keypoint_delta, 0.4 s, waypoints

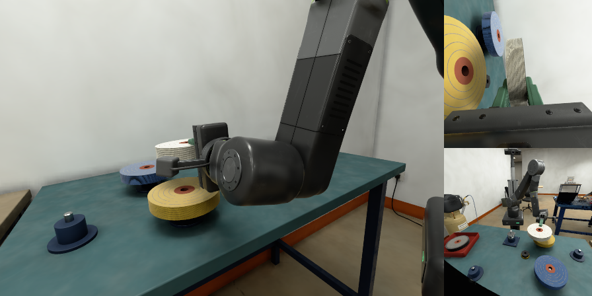R -63 96 425, -44 7 90, -4 -100 6, 26. Camera 243, -1 22 98, 100 5 0

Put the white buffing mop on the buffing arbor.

R606508562575458527579509522
